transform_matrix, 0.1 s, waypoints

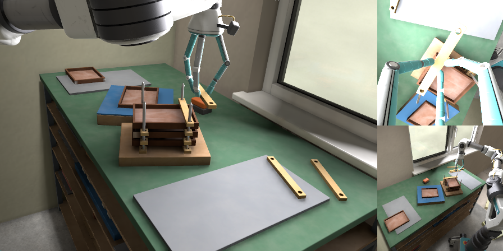R 298 -617 1011, 0 -1 -100, -46 89 -1, 21, tips 0 -20 200, 13 8 198, -13 9 198. Base. Camera -466 -757 1290, 88 19 -44, 25 -97 8
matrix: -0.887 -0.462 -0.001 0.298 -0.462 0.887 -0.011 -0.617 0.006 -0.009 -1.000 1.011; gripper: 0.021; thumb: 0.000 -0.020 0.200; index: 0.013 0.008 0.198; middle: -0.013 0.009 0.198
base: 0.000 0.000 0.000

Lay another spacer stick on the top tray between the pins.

matrix: -0.900 -0.436 -0.003 0.307 -0.436 0.900 -0.002 -0.569 0.003 -0.001 -1.000 1.011; gripper: 0.006; thumb: 0.000 -0.011 0.198; index: 0.014 0.003 0.198; middle: -0.014 0.003 0.198
base: 0.000 0.000 -0.001
